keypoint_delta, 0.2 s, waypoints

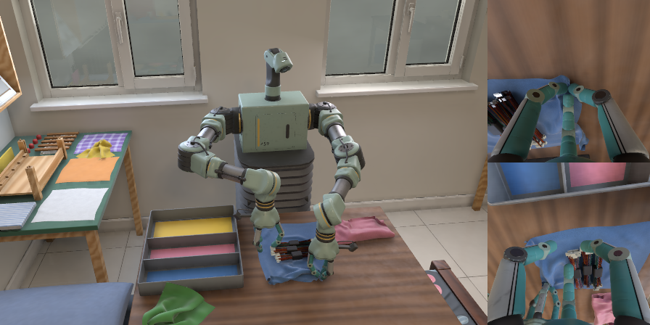R 55 888 1098, 0 100 0, 52 0 86, 43, tips 0 -30 146, 25 15 146, -26 15 146. L 238 957 1023, 0 100 0, 42 0 -91, 3, tips 0 8 148, 9 -5 147, -8 -5 148. Base. Camera 973, -1 47 88, 100 2 0

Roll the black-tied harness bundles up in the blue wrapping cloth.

Rt500500500i499499500m500500500 L502491501498499505502499497t500485492i482510488m518512488 B500500500
